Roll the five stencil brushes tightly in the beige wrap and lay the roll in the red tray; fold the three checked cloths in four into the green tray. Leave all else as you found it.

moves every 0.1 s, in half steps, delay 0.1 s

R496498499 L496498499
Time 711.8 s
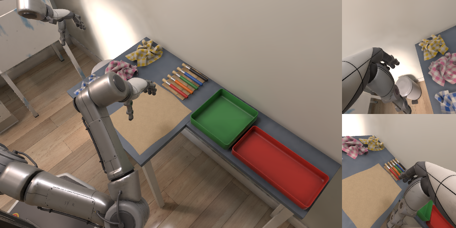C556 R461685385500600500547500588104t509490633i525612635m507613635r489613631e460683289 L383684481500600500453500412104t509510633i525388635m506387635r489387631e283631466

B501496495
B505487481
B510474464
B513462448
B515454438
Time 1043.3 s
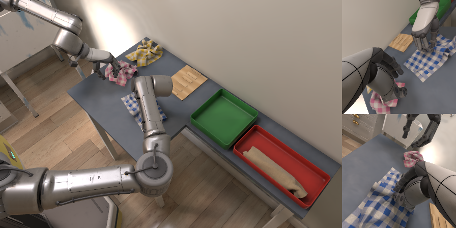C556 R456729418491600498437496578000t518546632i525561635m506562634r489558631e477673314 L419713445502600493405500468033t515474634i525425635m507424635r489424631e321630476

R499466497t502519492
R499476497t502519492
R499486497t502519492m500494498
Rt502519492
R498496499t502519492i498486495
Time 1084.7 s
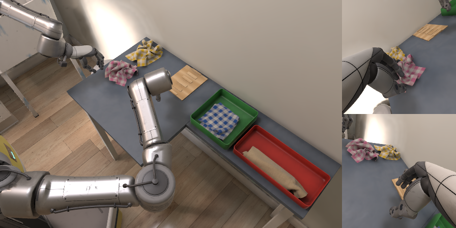C556 R473711421490599506508495600055t513515634i524585635m506587635r489585631e479668304 L401717462516599501420514442017t516466635i525433635m506432635r489433631e299635478

R457502531504490500500t501504500i501495500m500495500r500496500 L497510507503496499500m500501500e508504501
R457502531505492498500t501504500i501495500m500495500r500495500 L499510508503496499500t500501500m500499500r500501500
R455502528505492498500i500496500m500495500r500496500 L500510506503496499500i500501500m500501500
R455506528505492498500t501503500i500495500m500495500r500495500 L500512504501496498500
R455508530504492500500t501503500m500495500 L500512504501496498500m500502500
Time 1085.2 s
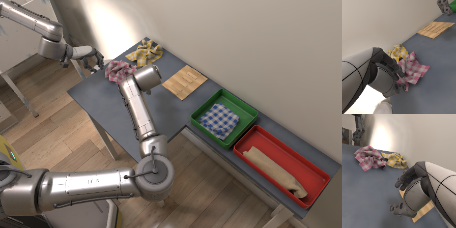C556 R462712429491599509500491600042t514521634i525578635m506579635r489578631e478671312 L401720464517598503423516439014t516464634i525434635m506433635r489434631e300637479

R455514530504492500500t501504500i500496500m500495500r500496500 L500512506503496499500
R457518531504492500500 L500510506503496499500
R458522531504494500500t501503500i500496500m500496500r500496500 L500510506503496499500
R457522531504494500500t501503500 L502510507501496498500t500495499i500503499m500501499
R455522530506494500500t500503500i500496500m500497500r500497500 L502512507501496498500t500501500i500501500m500500501r500501500
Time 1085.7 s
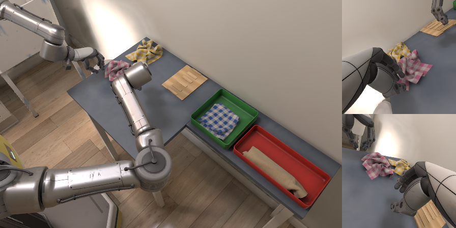C556 R449718439491599512493487599030t515526634i525572635m506572635r489572631e475677321 L402723467519598505425517436012t516463634i525435635m506435635r489434631e301639479

R457522531506494500500t501503500i500498500 L500512506503496499500t500497499i500502499m500501500
R457524529504494501500t500503500i500497500m501497500r500497500 L500512506503496499500t500494498i499503499m500502499
R457522529504492501500t501503500 L500510504501496498500t500501501i500499501m500501500
R457522531506492500500t500503501i500497500m500496500r500496500 L500510504501496498500t499504501i500497501
R457522531506494500500t501503500 L500510504503496499500t499501500i500499500m500501500
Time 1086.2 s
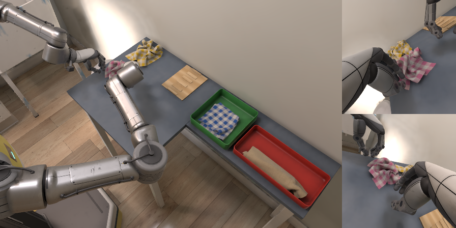C556 R439723446489598515487484598022t515530634i525568635m507568635r489569631e471684329 L402727469520598506428519434008t517460633i524437635m506436635r489435631e302642480

R459522530504494500500t501504500i500497500m500497500r500497500 L502510507503496499500t500501500i501500500m500500499
R460520528504494500500t501505500m500498500 L500510506503496499500m500499500
R466516523504494500500i500497500m500498500r500498500e483512528 L500510504501496498500i500499500m500499500r500501500
R473512516t500502500i500499500m499500500 L499506502t500497499i499501499m500501500
R486506510502498501500t500504499i499496499m500498500 L500502500501498498500t500501500i499500500m500499500
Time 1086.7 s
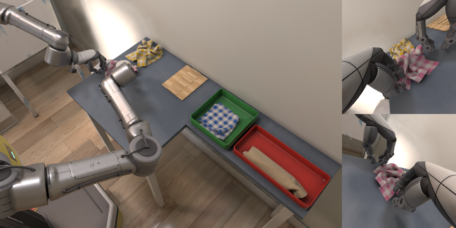C556 R430729454489598518482480596013t516536634i525564636m506564635r489565631e466688337 L402730471521598508430520431011t516463634i525436635m506436635r489436631e303645480

R492502504t500501500i500499500m500499500 Lt500497500i500502500m500501500
Rt500501500i500499500m501500500 Lt500493498i500504499m500501499
Ri500502500m500501500 Lt501488496i499507498m500503499
Ri500501500 Lt499503501i500498501m500500501
Lm500499501
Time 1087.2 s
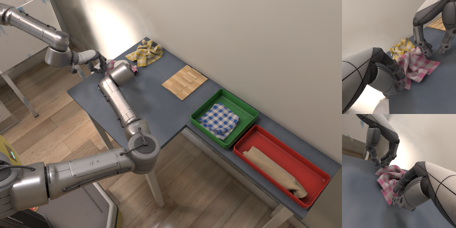C556 R428730455488598518482480596010t516537634i525563635m507564635r489564631e466689337 L402730471521597508431521431000t518454631i524441634m506438634r489436631e303645480

hold
hold
hold
R502498494 L501498496
hold
hold
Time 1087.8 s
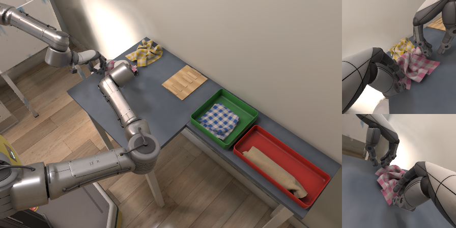C556 R429730455488598518482480596011t516537634i525564635m506564635r489564631e466689337 L402730471521597508431521431010t516462634i525436636m506436635r489436631e303645480

hold
R498504499 L503502499
R499510502 L504508500
R499518504 L506516502
R498522506 L505522504
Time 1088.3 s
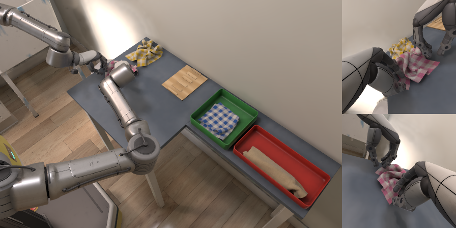C556 R428732456488598518482480596011t516537634i525564635m506564635r489564631e465690338 L403732471521597508431521431010t516462634i525436636m506436635r489436631e304646480

R495524507 L507524505
R495522507 L507522505
R497518507 L506518507
R497514507 L507514505
R498508506 L506508502
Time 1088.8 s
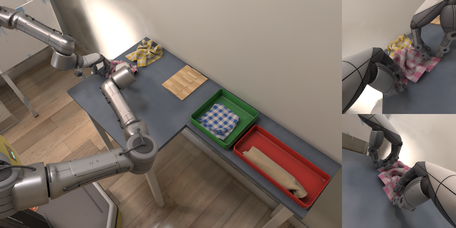C556 R428737458488598518482480596011t516537634i525564635m506564635r489564631e463693340 L405738473521597508431521431010t516462634i525436636m506436635r489436631e306650480

R499506502 L504504501
L502500501
hold
R499498497
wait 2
R499500497t500500501 L501500498
R499502497 L501502498
R501506498 L499504497
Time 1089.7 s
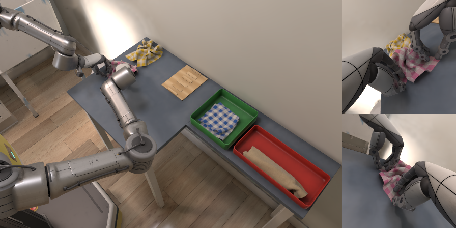C556 R428738459488598518482480596010t516538634i525564635m506564635r489564631e462694340 L406739474521597508431521431010t516462634i525436636m506436635r489436631e307651481

hold
L501504498
Rt500497500 Lt500502500
L501504498
Lt499503501
Rt499496501
hold
Rt499496501 Lt499504501
hold
